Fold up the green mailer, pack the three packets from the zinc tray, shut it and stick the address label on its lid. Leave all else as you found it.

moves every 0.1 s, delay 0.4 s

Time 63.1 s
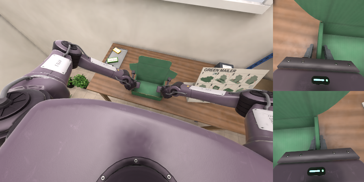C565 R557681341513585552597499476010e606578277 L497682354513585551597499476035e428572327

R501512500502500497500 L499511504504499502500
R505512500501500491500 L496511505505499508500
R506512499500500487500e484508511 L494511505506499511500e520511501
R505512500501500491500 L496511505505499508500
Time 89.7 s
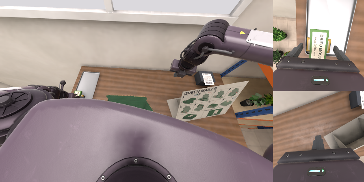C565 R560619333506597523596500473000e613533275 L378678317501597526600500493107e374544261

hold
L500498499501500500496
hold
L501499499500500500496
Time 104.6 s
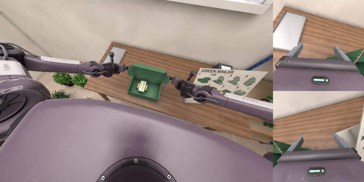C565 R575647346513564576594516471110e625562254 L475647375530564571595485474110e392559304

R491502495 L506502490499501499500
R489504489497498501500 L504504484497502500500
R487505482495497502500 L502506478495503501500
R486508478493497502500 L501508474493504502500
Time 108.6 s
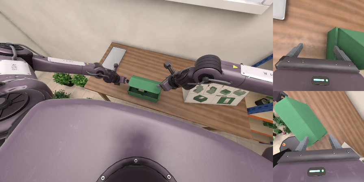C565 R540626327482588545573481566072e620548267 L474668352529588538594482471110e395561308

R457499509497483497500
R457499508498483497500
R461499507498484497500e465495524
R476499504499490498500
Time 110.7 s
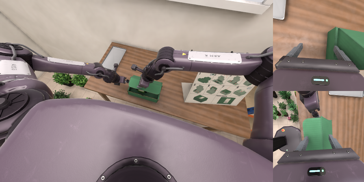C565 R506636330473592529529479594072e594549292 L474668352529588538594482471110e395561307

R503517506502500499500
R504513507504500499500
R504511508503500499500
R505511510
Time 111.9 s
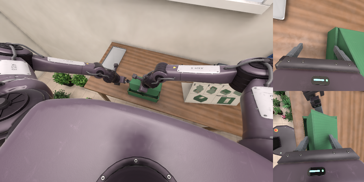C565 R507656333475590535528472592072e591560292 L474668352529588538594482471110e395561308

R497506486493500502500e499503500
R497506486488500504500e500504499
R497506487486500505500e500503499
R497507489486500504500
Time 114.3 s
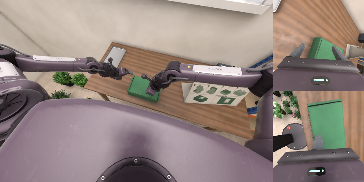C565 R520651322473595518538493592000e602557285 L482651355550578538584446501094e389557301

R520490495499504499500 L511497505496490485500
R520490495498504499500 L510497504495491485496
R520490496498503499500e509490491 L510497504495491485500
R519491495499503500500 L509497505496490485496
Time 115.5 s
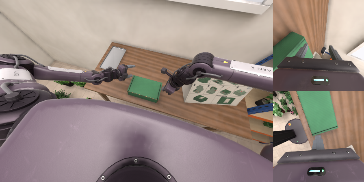C565 R546639318480597515551498586000e618547270 L494648364572544553523412542070e391567301

R519490495498503499500 L507498505496490485500e507540474
R518492496499503499500 L506499506496491487496e509536475
R511495497 L503500504498494492500e507522484
R504498498499501500500 L500500501499497497496
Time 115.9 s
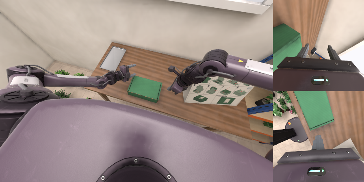C565 R554634317482597514556499583000e621545264 L499647366573532561496413550062e394578298

hold
L499499499500500500496
hold
L500499499501500500496
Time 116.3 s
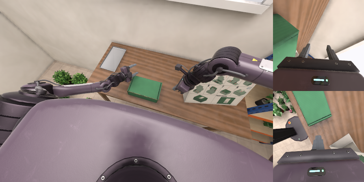C565 R560632316483598513558500581000e624543259 L500648369570523567477418552054e396591289

hold
R499499498 L501499498500500500496
R499499498
L500499499500500500496
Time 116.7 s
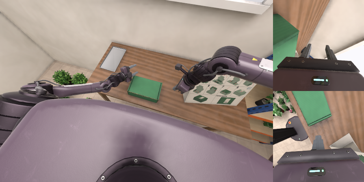C565 R560632316483598512559500581000e624543259 L500648369570523568477418552045e396592288

hold
hold
B501499498
B506497492
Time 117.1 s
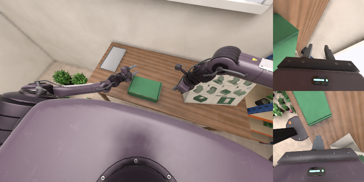C565 R560631316483598512559500581000e624543259 L500648369570523568477418552037e396592288

B513494484
R502501500 B520490475
B526487467
B532484459
B537481453
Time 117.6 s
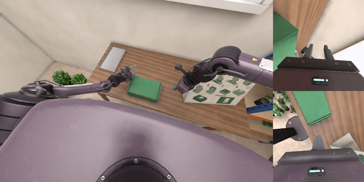C565 R560631316483598512559500581000e625543260 L501647369570523568477418552038e397592289

L500499498 B541479447
B544477443
B546475439
B548474437
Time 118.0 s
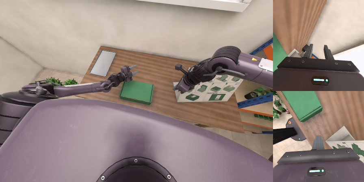C565 R561632316483598512559500581000e625543260 L501648369570523568477418552038e397592289

B549473435
B549473435
B549474436
B547475439
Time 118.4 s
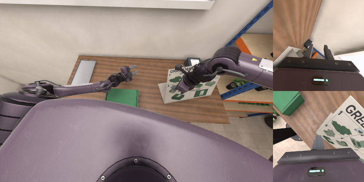C565 R560632316483598512559500581000e625543259 L501648369570523568477418552038e397592288

B544476442
B541478447
B537481453
B532484459
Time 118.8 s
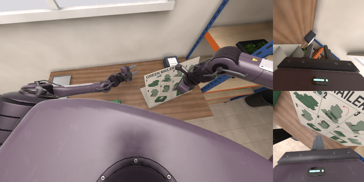C565 R560632315483598512559500581000e624543258 L500648368570523568477418552038e396592288

B526487466
B520490473
B514493482
B508496490
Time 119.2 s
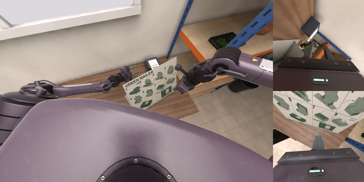C565 R560632315483598512559500581000e623543258 L500648368570523568477418552038e395592287

hold
hold
hold
hold
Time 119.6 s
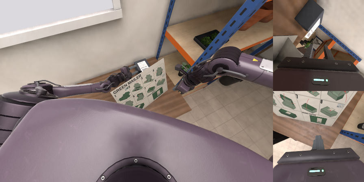C565 R560632315483598512559501581000e623543258 L500648368570523568477418552038e395592287

hold
hold
hold
hold
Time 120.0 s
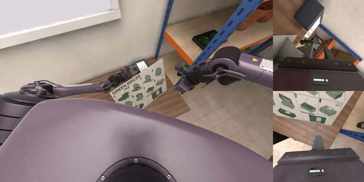C565 R560631316483598512559500581000e624543259 L500647369570523568477418552038e396592288

hold
hold
L503510497e507510496
L506520495500499500500e512519491
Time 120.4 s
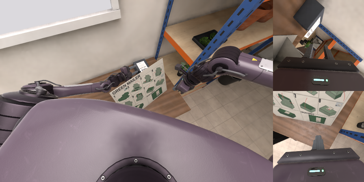C565 R560632316483598512559500581000e624543259 L500648369570523568477418552038e396592288

L508524493e515523489
L507523493e516522488
L507523493500499500500e517521488
L508522496e519520489
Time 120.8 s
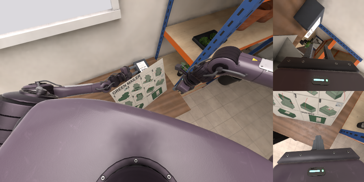C565 R560632316483598512559500581000e624543259 L501649369570523568477418552038e397593288

L514516508500499500500e524521494
L519509518e528519500
L514502515e520511502
hold
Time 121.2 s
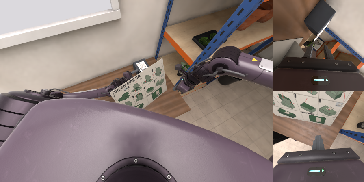C565 R560632316483598512559500581000e624543259 L504660366569523569476418552038e403602282

hold
hold
hold
hold
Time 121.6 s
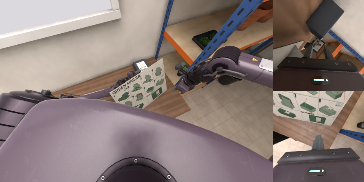C565 R560632316483598512559500581000e624543259 L510665371568523569475418551038e413610281

hold
L499499499
L499498498
hold
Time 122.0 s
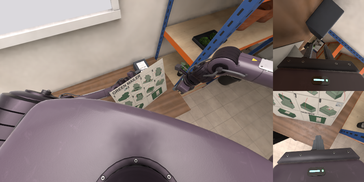C565 R560632316483598512559500581000e624543259 L510665371568523569476418551038e413610281

hold
hold
L510500511500500500497e515508503
L518500520e527513504
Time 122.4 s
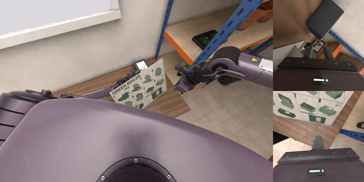C565 R560632316483598512559500581000e624543259 L510665371568523569476418552038e412610280

L514500514e520508503
L504500504500500500465
hold
L498498498
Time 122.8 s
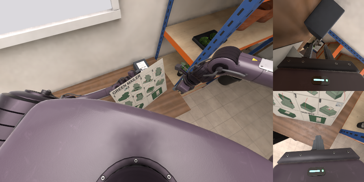C565 R560631316483598512559500581000e624543259 L513665375568523569475418551037e415611281

hold
hold
hold
hold
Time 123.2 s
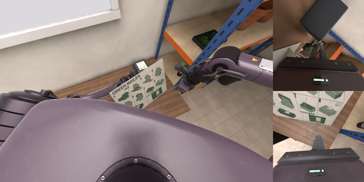C565 R560632316483598512559500581000e624543259 L515664377568522570475418551004e420613281

L500502496
L499497496
L499488497
L497478498
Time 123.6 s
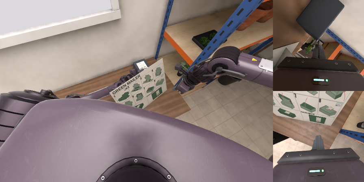C565 R560632316483598512559500581000e624543260 L515663378568521570475417549000e420613282

L495471501500500501500
L492466506502500501500
L488462510503500501500e483487508
L482460509503500501500e478483508
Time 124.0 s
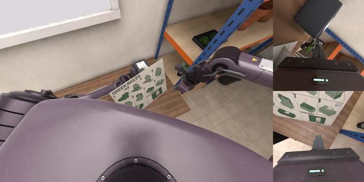C565 R560632315483598512559501581000e624543258 L515659377568523569475418551000e418612280

L471463502502500501500e473483496
L464470494e472484485
L475483492
hold
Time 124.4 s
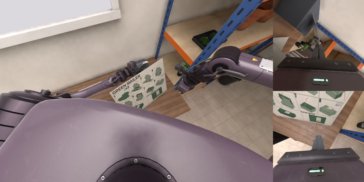C565 R560631316483598512559500581000e624543259 L511644381568522570477416549000e411608283

L500500500501500500500
L502500501
hold
hold
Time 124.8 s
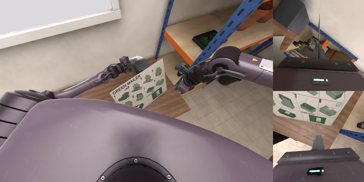C565 R560631316483598512559500581000e624543259 L500634379568522570478415548000e400601279

hold
L499499497
L499499497
hold
